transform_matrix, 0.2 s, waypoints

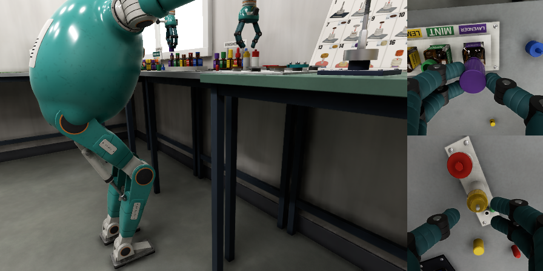R 544 -302 973, -1 0 -100, -94 34 1, 33, tips 0 -25 146, 12 24 147, -12 25 147. L 401 125 994, 1 0 -100, 12 99 0, 19, tips 0 18 145, 12 -19 146, -12 -18 146. Base. Camera -270 -1100 883, 56 78 -28, 81 -58 -2
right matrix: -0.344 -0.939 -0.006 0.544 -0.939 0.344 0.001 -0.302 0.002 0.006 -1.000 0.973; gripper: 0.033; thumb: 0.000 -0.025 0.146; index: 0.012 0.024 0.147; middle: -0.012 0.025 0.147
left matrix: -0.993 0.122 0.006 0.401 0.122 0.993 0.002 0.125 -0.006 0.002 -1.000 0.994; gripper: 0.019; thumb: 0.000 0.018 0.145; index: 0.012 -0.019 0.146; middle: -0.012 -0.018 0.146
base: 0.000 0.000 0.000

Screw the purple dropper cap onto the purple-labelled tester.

right matrix: -0.344 -0.939 -0.005 0.544 -0.939 0.344 0.001 -0.301 0.001 0.005 -1.000 0.954; middle: -0.012 0.024 0.147
left matrix: -0.993 0.122 0.001 0.401 0.122 0.993 0.001 0.125 -0.001 0.001 -1.000 0.985; gripper: 0.005; thumb: 0.000 0.006 0.141; index: 0.012 -0.009 0.143; middle: -0.012 -0.008 0.143
